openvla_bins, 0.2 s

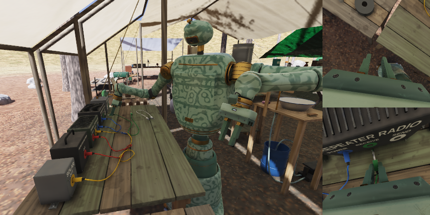R -377 48 1219, -35 92 19, -17 -26 95, 13. L 232 114 561, -33 94 6, -52 -24 82, 31. Base. Camera 447, -1 -96 -29

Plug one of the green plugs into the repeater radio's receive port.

125 129 126 128 128 128 1 128 128 128 128 128 128 71 128 128 128
